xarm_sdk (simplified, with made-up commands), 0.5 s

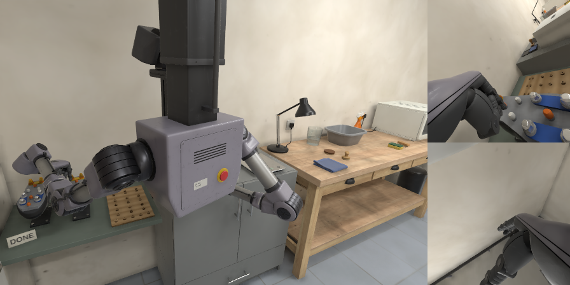R 237 -423 385, 2 -73 68, 82 40 41, 96, tips 15 -12 123, 26 105 124, 5 106 125, -16 106 122, -40 102 103. L 684 229 216, 17 -30 -94, -47 82 -34, 0, tips 21 -44 80, 20 -47 124, 5 -43 74, -11 -40 66, -27 -37 60. Base. Camera -567 438 813, 69 -64 -34, -67 -74 3
right.set_servo_cartesian([236.7, -422.7, 385.2, 30.9, 37.2, -43.8])
right.set_gripper_position(850)
right.move_thumb(15.0, -12.1, 123.1)
right.move_index(25.9, 105.4, 124.4)
right.move_middle(5.0, 106.3, 125.3)
right.move_ring(-16.1, 106.2, 121.7)
right.move_little(-39.7, 102.0, 103.2)
left.set_servo_cartesian([684.2, 228.9, 216.3, -160.0, -0.1, -150.3])
left.set_gripper_position(0)
left.move_thumb(20.7, -44.3, 80.1)
left.move_index(20.4, -46.7, 124.4)
left.move_middle(5.0, -43.1, 74.5)
left.move_ring(-11.3, -40.2, 66.4)
left.move_little(-27.0, -37.4, 59.8)
base.move(0.0, 0.0, 0.0)

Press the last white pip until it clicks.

right.set_servo_cartesian([236.7, -422.9, 385.2, 30.9, 37.2, -43.8])
left.set_servo_cartesian([657.4, 223.6, 281.5, -160.0, -0.1, -150.3])
left.move_thumb(20.7, -44.4, 79.9)
left.move_index(20.5, -47.3, 124.9)
left.move_middle(5.0, -42.9, 74.6)
left.move_ring(-11.1, -39.7, 66.9)
left.move_little(-26.9, -37.4, 59.7)
